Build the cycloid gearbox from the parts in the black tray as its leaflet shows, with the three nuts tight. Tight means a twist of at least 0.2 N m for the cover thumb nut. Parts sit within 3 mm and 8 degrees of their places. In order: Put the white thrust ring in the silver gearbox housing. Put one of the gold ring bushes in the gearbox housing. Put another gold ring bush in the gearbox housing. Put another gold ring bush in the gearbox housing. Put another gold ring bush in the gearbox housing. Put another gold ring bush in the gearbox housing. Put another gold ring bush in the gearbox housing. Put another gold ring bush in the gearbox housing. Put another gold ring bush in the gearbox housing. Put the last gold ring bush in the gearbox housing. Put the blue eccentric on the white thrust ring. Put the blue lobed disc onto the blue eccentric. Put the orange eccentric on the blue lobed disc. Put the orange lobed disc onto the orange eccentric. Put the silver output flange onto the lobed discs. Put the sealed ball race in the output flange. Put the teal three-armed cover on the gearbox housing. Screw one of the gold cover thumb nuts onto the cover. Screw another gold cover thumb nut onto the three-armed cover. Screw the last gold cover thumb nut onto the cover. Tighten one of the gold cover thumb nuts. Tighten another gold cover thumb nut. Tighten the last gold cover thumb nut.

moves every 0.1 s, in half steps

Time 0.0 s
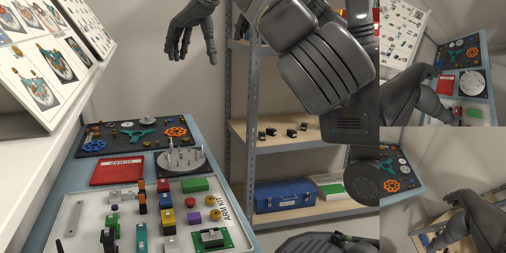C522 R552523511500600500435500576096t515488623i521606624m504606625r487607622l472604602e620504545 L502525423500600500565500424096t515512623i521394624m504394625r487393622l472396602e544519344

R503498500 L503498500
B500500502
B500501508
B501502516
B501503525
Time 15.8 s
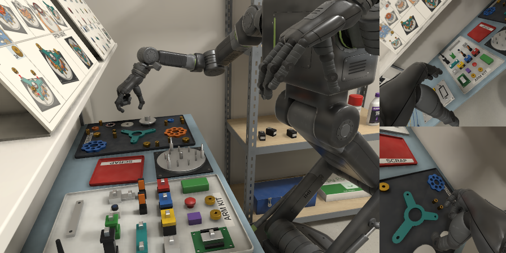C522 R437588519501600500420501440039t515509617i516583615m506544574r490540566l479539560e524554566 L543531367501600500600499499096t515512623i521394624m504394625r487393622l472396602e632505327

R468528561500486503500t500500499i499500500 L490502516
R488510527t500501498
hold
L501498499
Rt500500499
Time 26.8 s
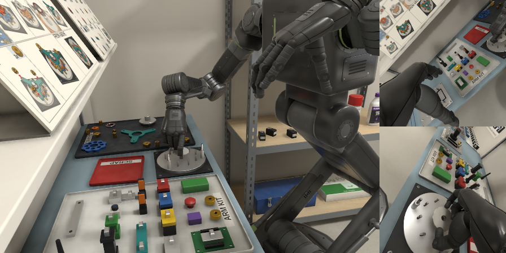C522 R489603451501600501496501400030t516516608i516578609m506545563r490543556l478542551e521574541 L542531369501600500600499496096t515512623i521394624m504394625r487393622l472396602e628508326

R499510501
R499512501
R499514501
R500512500
R500512500
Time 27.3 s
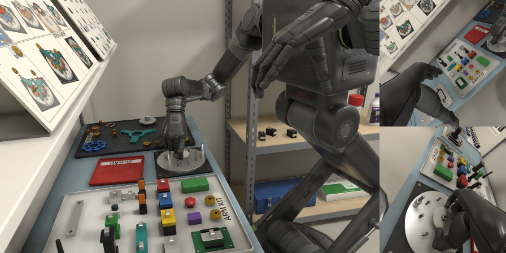C522 R489606451501600501495501400030t516516608i516577608m506545563r490543556l478542551e522574541 L542531369501600500600499496096t515512623i521394624m504394625r487393622l472396602e628508326

R499512501
R499510501
R499510501
R499512501
R499512501
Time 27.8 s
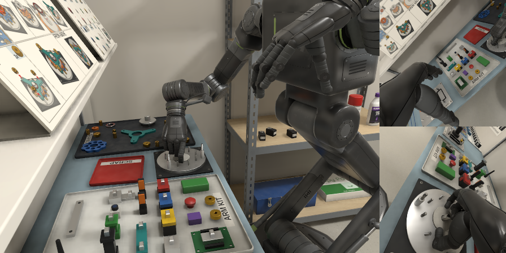C522 R489609451500600501495501400030t516516608i516577608m506545563r490543556l478542551e523575541 L542531369501600500600499496096t515512623i521394624m504394625r487393622l472396602e628508326

R499510501
R499500501
R499498501
hold
hold
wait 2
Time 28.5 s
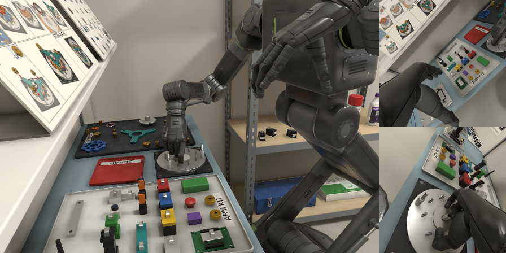C522 R489609451500600501495501400030t516516608i516577608m506545563r490543556l478542551e523575541 L542531369501600500600499496096t515512623i521394624m504394625r487393622l472396602e628508326

R497496500t500503499i500497499
R497494500t500501500i500499500
R499490501t500499501i500501501
R499486501t499498503i499502503
R499474501
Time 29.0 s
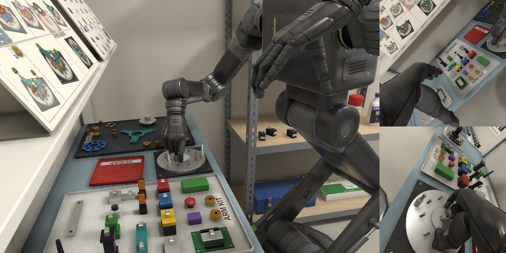C522 R489607451500600501495501400032t516515610i516579611m506545563r490543556l478542551e523575541 L542531369501600500600499496096t515512623i521394624m504394625r487393622l472396602e628508326

R499460501500500500500i500501502
R500440500t500499501i500501501m500499505r500500503l500500502
R500430500m500499506r500498506l501498505
R499436501t500499500i500501500m500500506r500499503l500498503
R499452501m500500506r500498505l501498505
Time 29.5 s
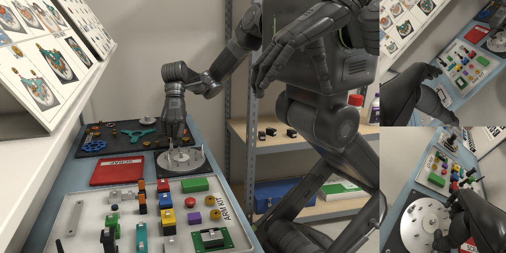C522 R489592451500600501495501400034t516513611i516580612m506544569r490542561l478540555e517571541 L542531369501600500600499496096t515512623i521394624m504394625r487393622l472396602e628508326

R499474501m500499505r500499505
Rm500499504l501499503
hold
Rl500500501
hold
Rt500499501i500502502m500500501
Rt501495507i500507508m499501512
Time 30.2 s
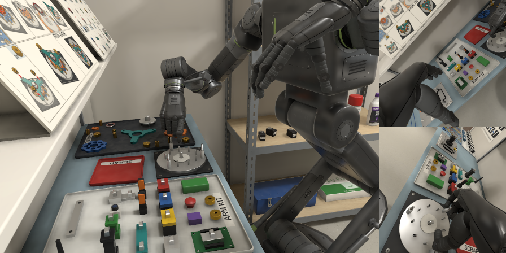C522 R489590451500600501495501400036t516512612i516582614m506543575r490541566l478539559e516571540 L542531369501600500600499496096t515512623i521394624m504394625r487393622l472396602e628508326

Rt503487511i503516512m499509531
Rt498481511i504520509m499538546
Rt498482505i507515503m501559535
Rt500490501i504504501m501544516
Rt500495499i504502500m501527502
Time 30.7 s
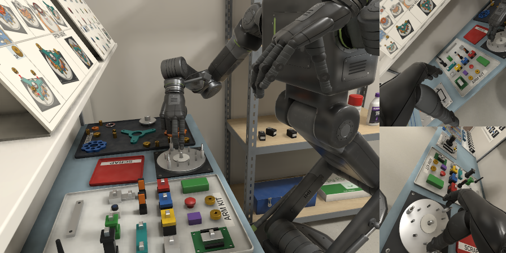C522 R489590451500600501495501400096t516489623i522605625m506598626r490541566l478539559e516571540 L542531369501600500600499496096t515512623i521394624m504394625r487393622l472396602e628508326

Ri502501500
hold
R496496513t500507501i500495501m500492499
R489490534500498500500t500511501i500490501m500488499
R480488561t500512501i500488501m500489500
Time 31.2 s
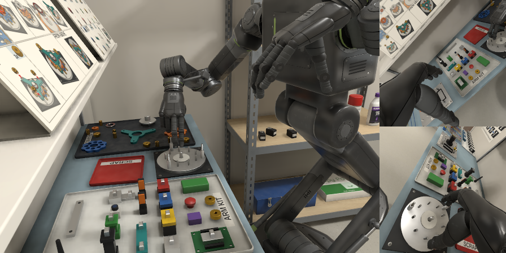C522 R487589455500600501496501400084t515497624i524597626m506596625r490541566l478539559e516569543 L542531369501600500600499496096t515512623i521394624m504394625r487393622l472396602e628508326

R472490584500496500500t500512500i500489500m500489500
R466496598500494500500t500512500i500489500m500488500e525462575
R465504602499492501500t500512500i500490500m500488500e531460572
R468520597500492500500t500512500i500489500m500488500e535464565
R472538587500494500500t500511500i500489500m500488500e536472552
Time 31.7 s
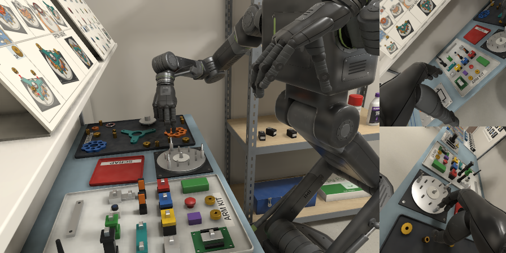C522 R480591479500600500502500400048t515515625i524579626m506577625r490541566l478539559e522560560 L542531369501600500600499496096t515512623i521394624m504394625r487393622l472396602e628508326

R477550567t500509500i500488500m500488500
R485550544t500509500i500489500m500495500
R492536520t500504500i500493500m500495500
R497518506t500503500
Ri500498500m500499500
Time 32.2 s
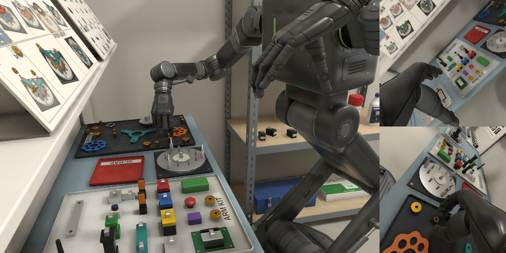C522 R477600487500600500502500400027t515524625i524567626m506567625r490541566l478539559e528559565 L542531369501600500600499496096t515512623i521394624m504394625r487393622l472396602e628508326

Rt500506499i500496499m500498499r500500499l501500499
Rt500501500i500499500m500499500r500500501l501500500
Rt500501500i500501500
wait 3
R500500497
hold
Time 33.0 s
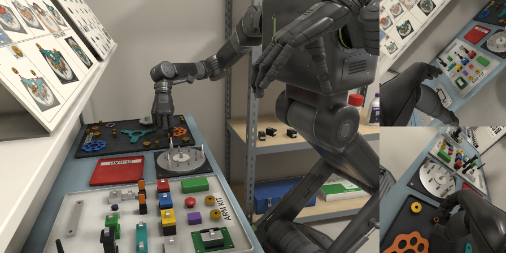C522 R477600487500600500502500400024t515527624i524566626m506566625r490541566l479539559e528559564 L542531369501600500600499496096t515512623i521394624m504394625r487393622l472396602e628508326

hold
R499498501
R499500501
R500510503500498500500
R500520503
R501524501
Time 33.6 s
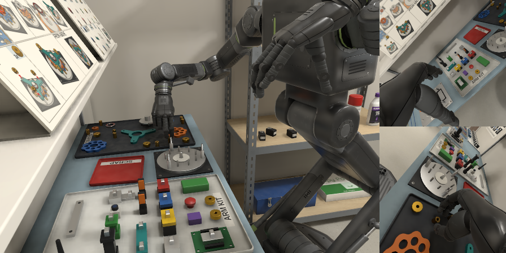C522 R477602487500600500503500400024t515527624i524566626m506566625r490541566l479539559e528559564 L542531369501600500600499496096t515512623i521394624m504394625r487393622l472396602e628508326

R500520500
hold
hold
hold
Rt500503500i500497500m500497500
Rt500505500i500494500m500495500
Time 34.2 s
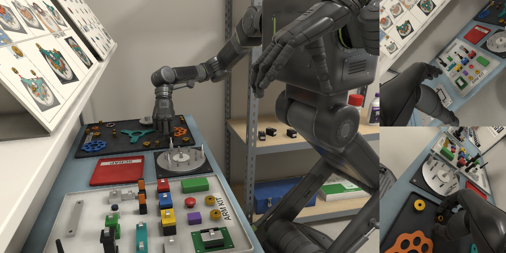C522 R477604487500600500503500400020t515529624i524564626m506564625r490541566l479539559e529560564 L542531369501600500600499496096t515512623i521394624m504394625r487393622l472396602e628508326

Ri500494500m500495500
Rt500504500i500494500m500495500
Rt500504500i500494500m500495500
Rt500504500i500494500m500495500
Rt500505500i500493500m500495500
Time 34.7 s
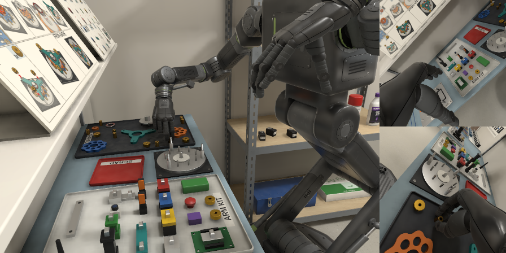C522 R477604487500600500503500400008t515534625i524556626m506557626r490541566l479539559e529560564 L542531369501600500600499496096t515512623i521394624m504394625r487393622l472396602e628508326

Rt500503499i499498499m500499499
Rt500507498i499497498m500497498r500500498l500500499
Rt501512496i499496497m500495497r500500497l500500497
R499500501499500499500t501512496i499495498
Rt501512496i498494498m500493497r500500497l501500497
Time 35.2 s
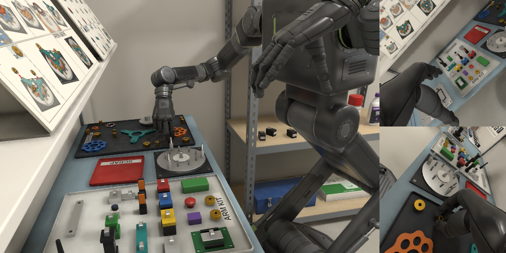C522 R477605487500600500503500400005t516536624i524555625m506557625r490540563l479539557e529560564 L542531369501600500600499496096t515512623i521394624m504394625r487393622l472396602e628508326

R499500499r500500497
Rt500511497l501501498
R499496499r500500497l500500498
R500482500
R503466497i499494498r500501497l500500498
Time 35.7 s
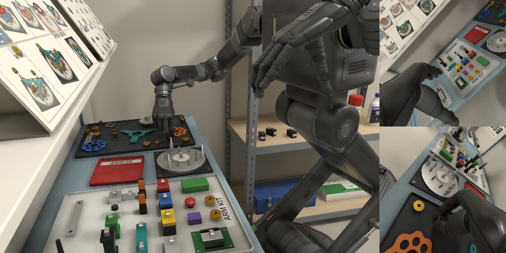C522 R477602487500600500503500400005t516536625i523554626m506557625r490540559l479539554e528560564 L542531369501600500600499496096t515512623i521394624m504394625r487393622l472396602e628508326

R517456474500508500500
R535456450500516500500
R548460430500520500500r500501498l500501499
R553468423500522500500
R554482421500524500500e501546456
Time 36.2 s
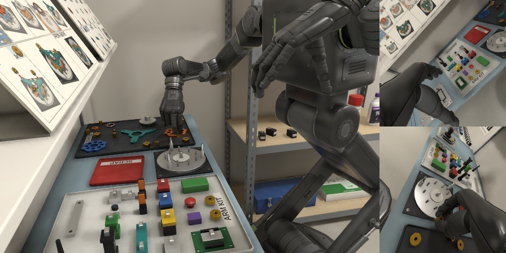C522 R488593472500600500488500401005t516536625i524554626m507557625r490542556l478541552e527562561 L542531369501600500600499496096t515512623i521394624m504394625r487393622l472396602e628508326

R553494426499524499500r500501499l500501499e506552448
R539508443499518499500
R522518466500510500500
R510518487
R503508497
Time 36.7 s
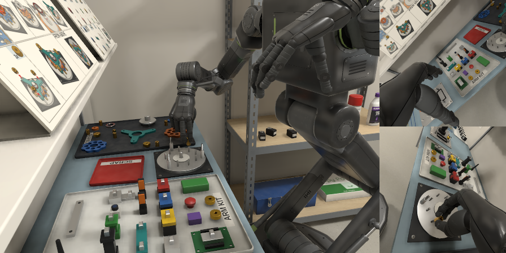C522 R495595462500600500477500403005t516536625i524554626m507557625r490543556l478542551e529571553 L542531369501600500600499496096t515512623i521394624m504394625r487393622l472396602e627508326

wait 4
R497500503
hold
hold
hold
R499500499
